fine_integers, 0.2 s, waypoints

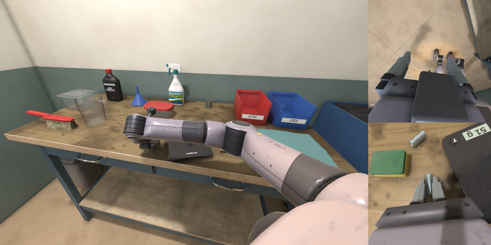R 618 -194 920, 54 -37 -75, -58 -82 -2, 18. L 484 369 1061, 0 0 -100, 0 -100 0, 94. Camera 135 -48 1290, 74 -46 -49, -53 -85 0
61777,-19422,92006,26381,-8433,9970,1787,48416,36927,106101,31406,7,-10,9400

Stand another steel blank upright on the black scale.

61497,-19728,93426,26546,-8657,9667,0,48416,36927,106102,31406,8,-10,9400
